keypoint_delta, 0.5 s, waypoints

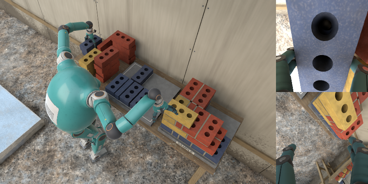R 213 1236 730, 37 93 -4, 91 -35 23, 126, tips 0 -75 146, 12 74 147, -12 74 147. L -419 1594 1774, -5 100 4, 77 6 -63, 96, tips 0 61 146, 12 -53 147, -12 -52 147. Base. Camera 1704, 3 80 59, 100 -4 0

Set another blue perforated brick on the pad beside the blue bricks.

R501501498499501500499501500 L508322486490500511513502492t500460497i500531497m500532496 B500500500
